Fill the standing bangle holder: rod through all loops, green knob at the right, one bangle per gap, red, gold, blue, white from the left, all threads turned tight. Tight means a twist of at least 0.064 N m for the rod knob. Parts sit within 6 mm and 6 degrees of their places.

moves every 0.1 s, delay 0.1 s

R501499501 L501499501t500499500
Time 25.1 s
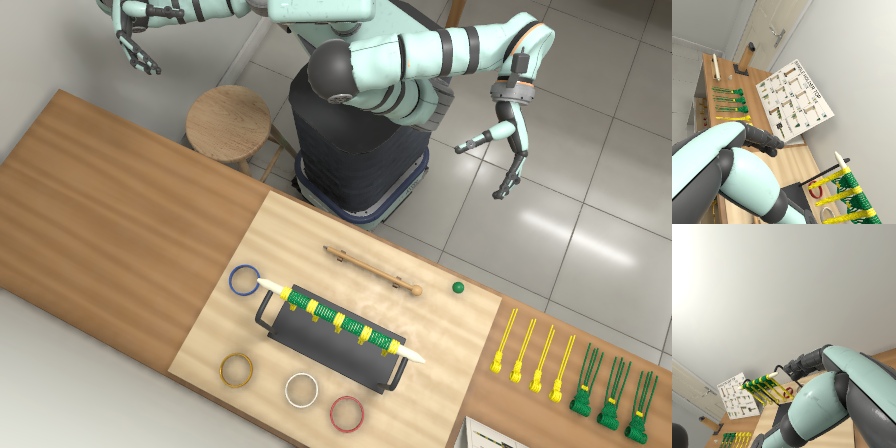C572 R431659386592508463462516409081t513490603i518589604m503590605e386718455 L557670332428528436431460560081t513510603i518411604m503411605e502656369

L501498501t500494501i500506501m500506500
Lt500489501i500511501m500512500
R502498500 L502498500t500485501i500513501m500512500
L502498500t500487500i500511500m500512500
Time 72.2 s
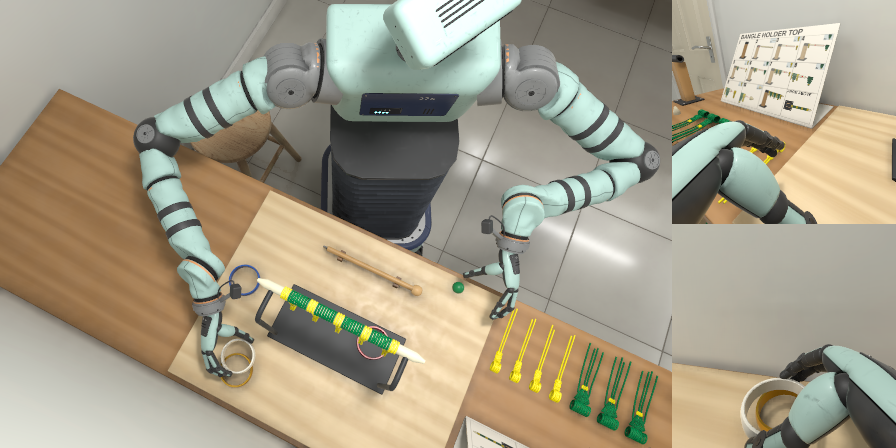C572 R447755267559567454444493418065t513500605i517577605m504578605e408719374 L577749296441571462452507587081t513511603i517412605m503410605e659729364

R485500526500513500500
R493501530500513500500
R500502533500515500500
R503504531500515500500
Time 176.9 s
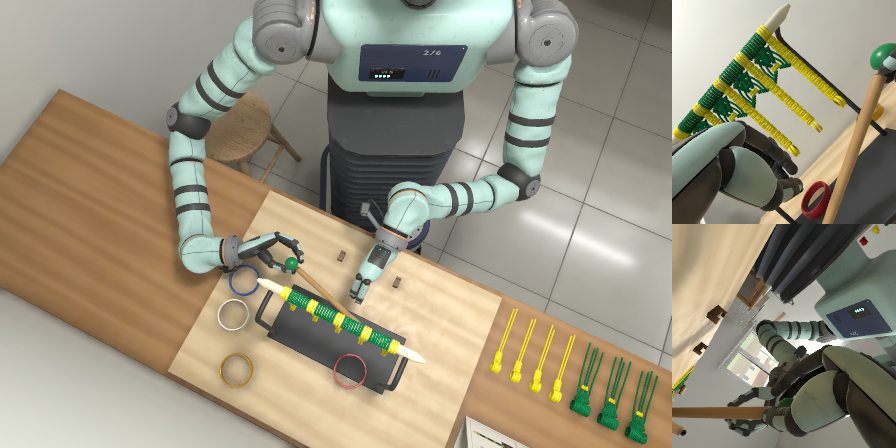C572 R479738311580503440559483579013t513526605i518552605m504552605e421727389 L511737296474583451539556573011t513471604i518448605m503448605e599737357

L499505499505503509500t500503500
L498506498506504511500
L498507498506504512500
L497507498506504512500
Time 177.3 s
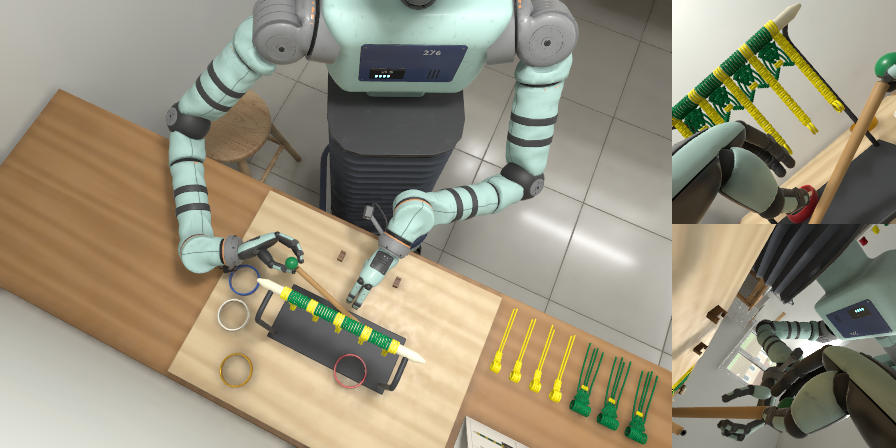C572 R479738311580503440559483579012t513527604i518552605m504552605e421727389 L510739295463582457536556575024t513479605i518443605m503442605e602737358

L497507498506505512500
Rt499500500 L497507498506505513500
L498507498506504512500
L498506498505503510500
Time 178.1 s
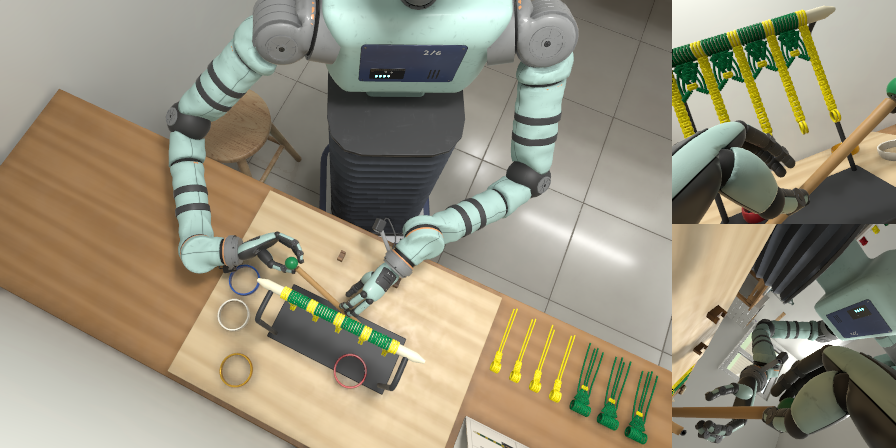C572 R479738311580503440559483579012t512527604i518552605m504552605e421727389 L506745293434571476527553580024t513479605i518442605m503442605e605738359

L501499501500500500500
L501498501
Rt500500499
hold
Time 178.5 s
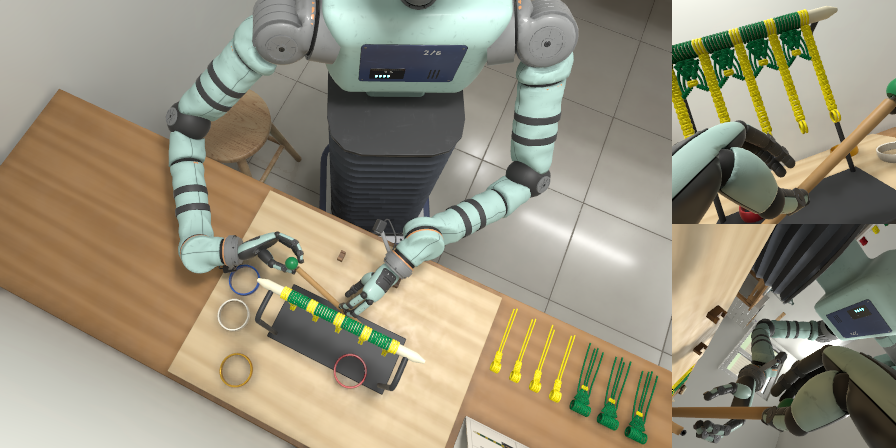C572 R479738311580503440559483579013t512527605i518552605m504552605e421727389 L506746293432570477527553581024t513479605i518442605m503442605e605738359

L500500501
L498501500
L497502500
L496503500
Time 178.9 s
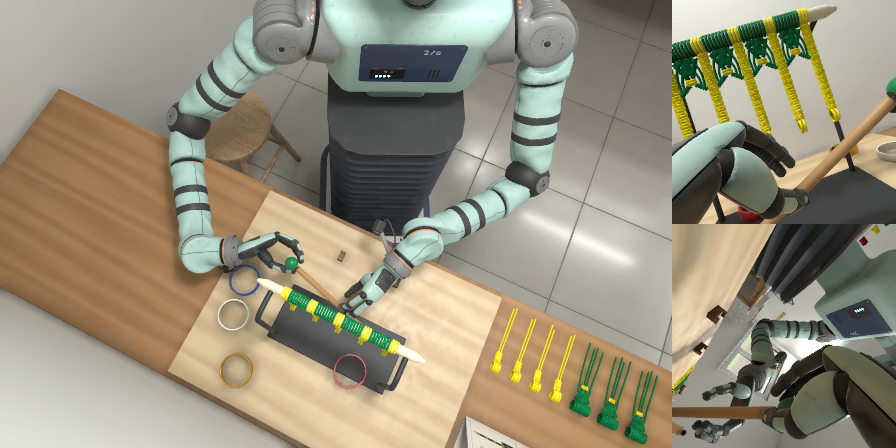C572 R479738311580503440559483579013t512527604i518552605m504552605e421727389 L505746293432570477527553581024t513479605i518442605m503442605e605738359

L495504500
L495504499501500500500
L495503500
L496502500500500501500
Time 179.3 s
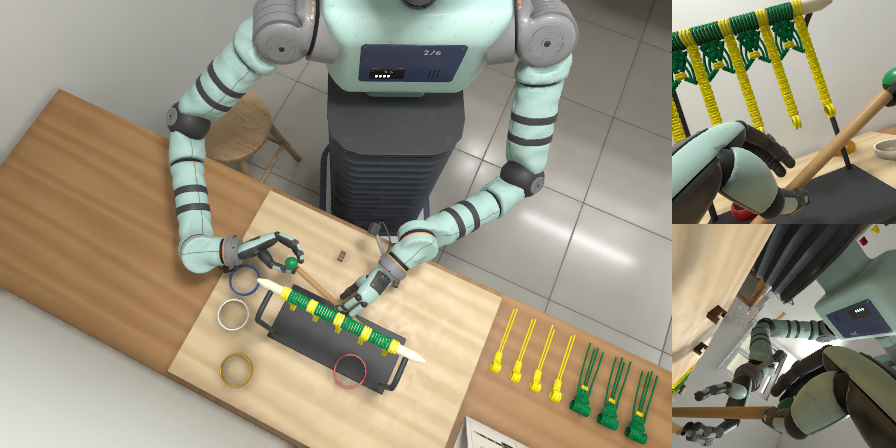C572 R479738311580503440559483579013t512527604i518552605m504552605e421727389 L503749292432570477527552581024t513479605i518442605m503442605e602738359

L498501500
hold
L501499501
hold
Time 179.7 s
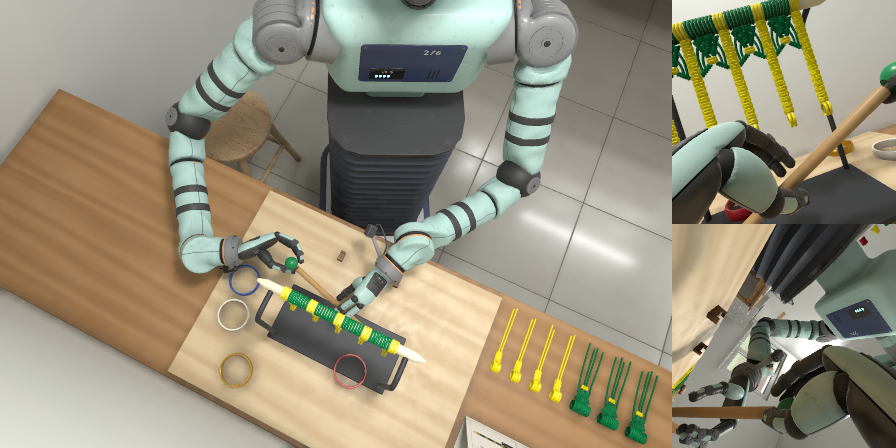C572 R479738311580503440559483579013t512527604i518552605m504552605e421727389 L501750292432569477526552581024t513479605i518442605m503442605e600739360

hold
Lt500496500i500502500m500502500
Lt500494500i500505500m500505500
Lt500494500
Lt500495500i500505500m500505500
Lt500495500i500505500m500505500
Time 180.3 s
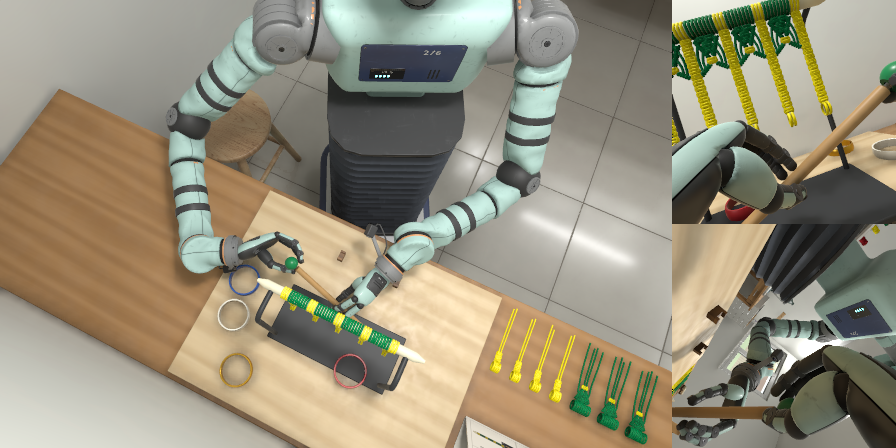C572 R479738311580503440559483579013t512527604i518552605m504552605e421727389 L501750292432569477526552581014t513473605i518447605m503446605e600739360

Lt500495500i500505500m500505500
Lt500498500i500506500m500505500
Lt500494498i499503499m500501499
Lt501488495i499506497m500502498
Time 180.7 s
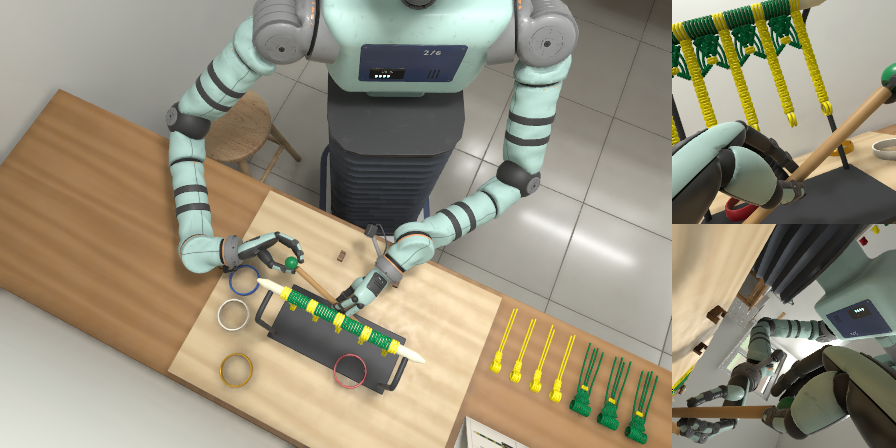C572 R479738311580503440559483579013t513526604i518552605m504552605e421727389 L501750292432569477526552581009t513472605i518451606m503450606e600739360

Rm500499500 Lt502483494i499508496m500503498
Rt500501501 Lm500504498
Li499510497m501506498
Lt501486495i499510496
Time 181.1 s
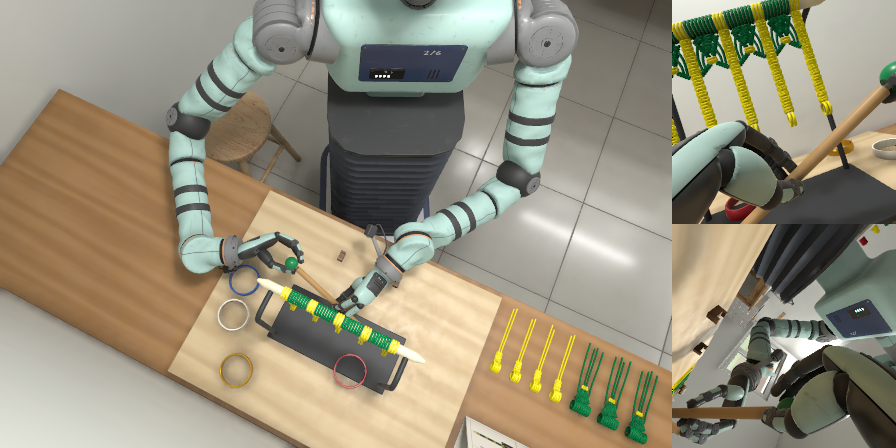C572 R479738311580503440559483579013t513526604i518552605m504552606e421727389 L501750292432570477526552581007t513469604i518450605m503449605e600739360

Rt500501500
hold
Rt500501499 Lt502486495
Li500508498
Lt503486495
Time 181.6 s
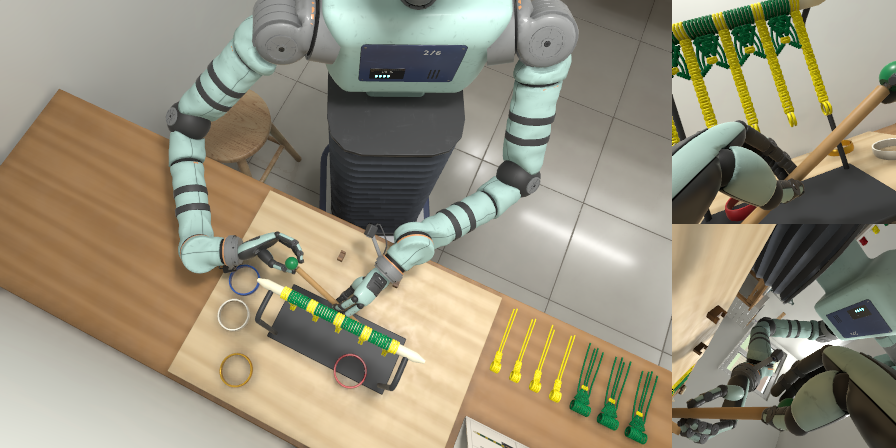C572 R479738311580503440559483579012t513527605i518552605m504552606e421727389 L501750292432570477526552581007t513470604i517450605m504450605e600739360

Li500508497
hold
Lt502486495
hold
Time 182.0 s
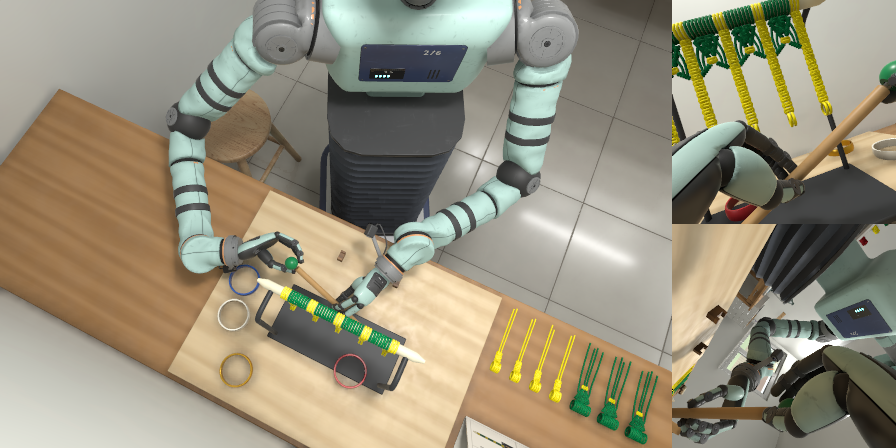C572 R479738311580503440559483579012t513527604i518552605m504552606e421727389 L501750292432569477526552581007t513470604i518450605m504450605e600739360

hold
Rt500499500
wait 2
Rt500495500i500505500m500505500
Rt500490500i500511500m500511500
Rt500488500i500512500m500513500
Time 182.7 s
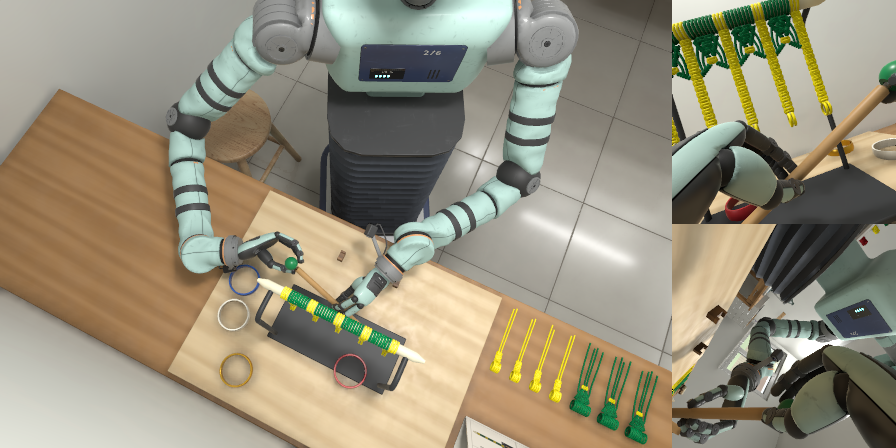C572 R479738311580503440559483579014t513526604i518553605m504552605e421727389 L501750292432570477526552581007t513469604i518450605m504450605e600739360

Ri500509500
hold
hold
hold
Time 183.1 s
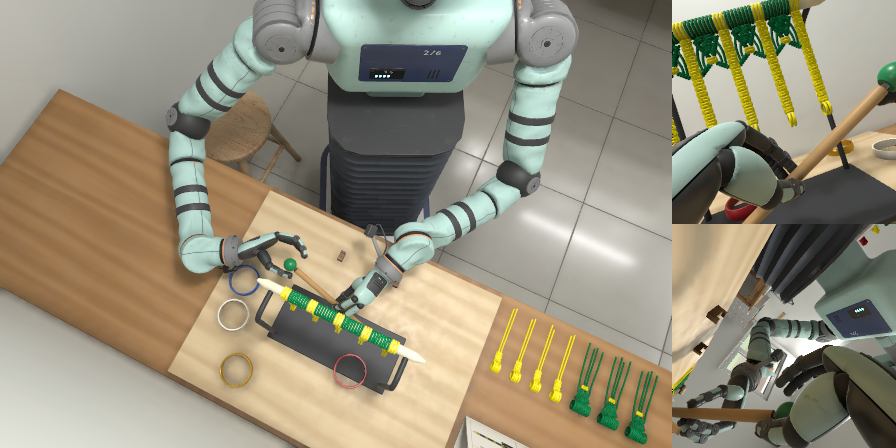C572 R479738311580503440559483579037t513515604i518564605m504565605e421727389 L501750292432570477526552581007t513470604i518450605m504450605e600739360

hold
R501498501501500500500
R501497502505501499500
R500496503510502499500
R500496503514502498500
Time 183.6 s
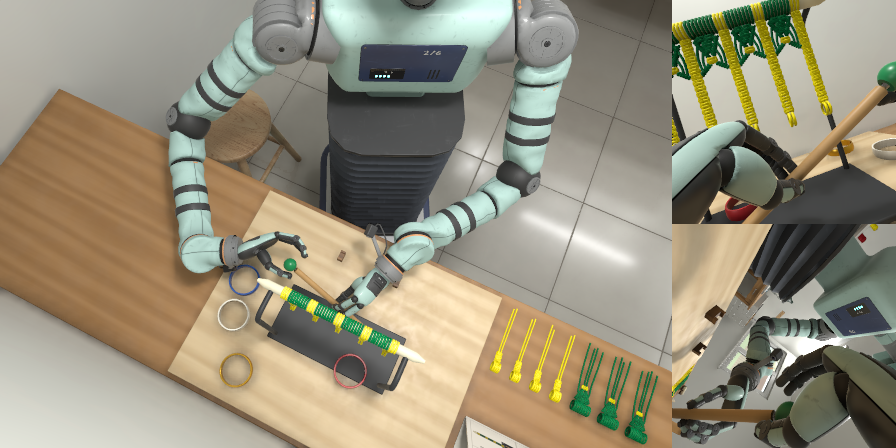C572 R479738311580504440560480578039t513514604i518565605m504565605e421727389 L501750292432570477526552581007t513470604i518450605m504450605e600739360

R500495502517503497500
R501495502518503497500
R501495503518503497500
R500495502518504497500
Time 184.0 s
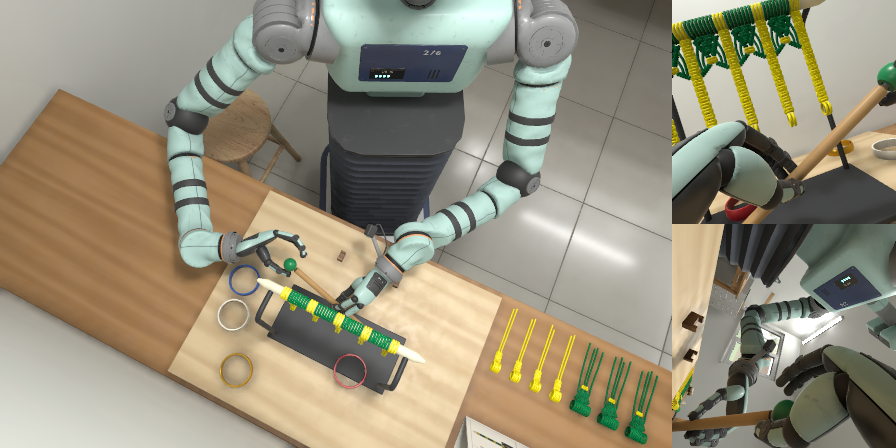C572 R479737311578517439562460568039t513514604i518565605m504565605e420727392 L501750292432570477526552581007t513470604i518450605m504450605e600739360

R500495502518505496500
R500495501517506496500
R500495501517506497500
R500495501517506497500
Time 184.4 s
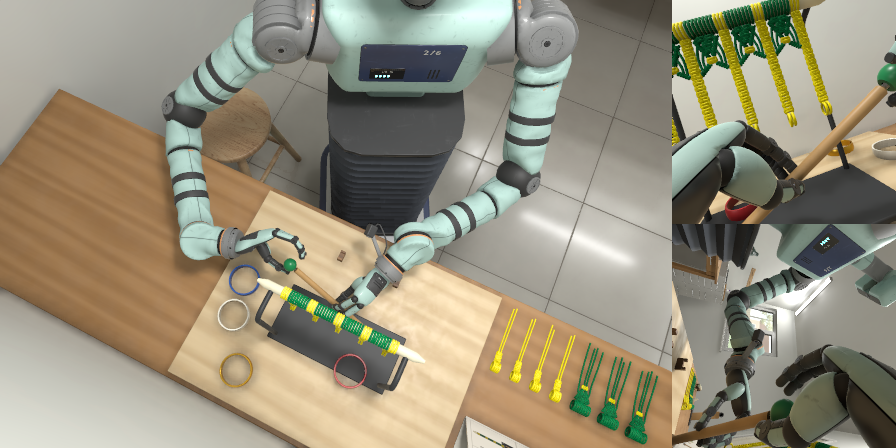C572 R478736312574529440563440549039t513514604i518565605m504565605e418726395 L501750292432570477526552581007t513470604i518450605m504450605e600739360

R500495501517506496500
R500495501516506496500
R500495500516507496500
R500496500516508496500
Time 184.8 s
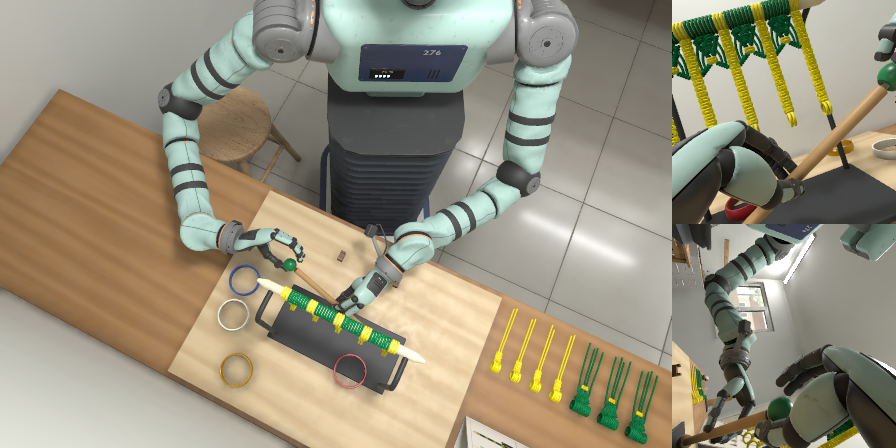C572 R478734312571541443563427525039t513514604i518565605m504565605e416724399 L501750292432570477526552581007t513470604i518450605m504450605e600739360

R500496500516508496500
R500496500516508496500
R500496500515509496500
R501497501515509496500
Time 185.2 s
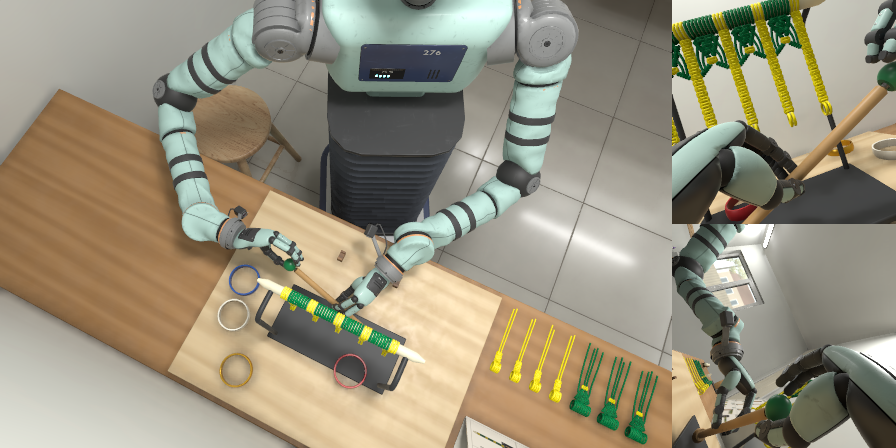C572 R477734311567551446560420498039t513514604i518565605m504565605e414722402 L501750292432569477526552581007t513470604i518450605m504450605e600739360

R501497501515509496500
R501497501515510496500
R502498501513509496500
R502498501510507497500
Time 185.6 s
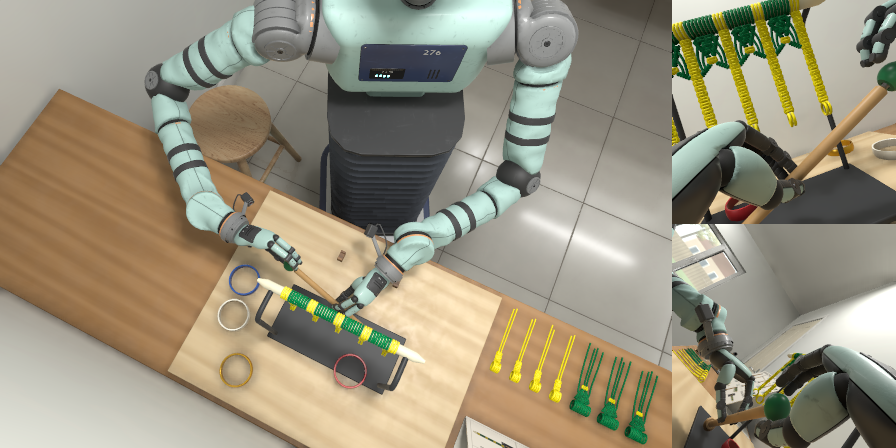C572 R477733311563560450553420471039t513514604i518565605m504565605e411717405 L501750292432570477526552581007t513470604i518450605m504450605e600739360

R501497501507505499500
R501498501
hold
hold
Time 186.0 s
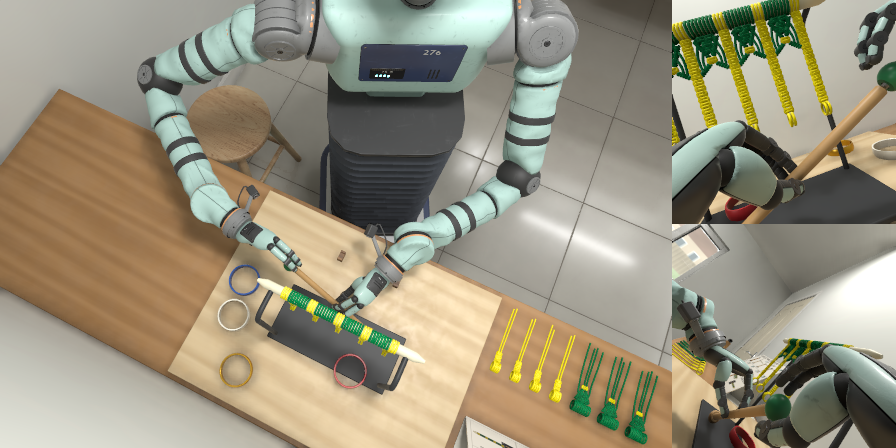C572 R477733311561564452548423458039t513514604i518565605m504565605e409713406 L501750292432570477526552581007t513470604i518450605m504450605e600739360

hold
Rt500504500i500496500m500496500
R501498500500499499500t500505500i500498500m500498500
R500498499t500502500m500498500
R500498499500499500500t500501500i500499500m500499500
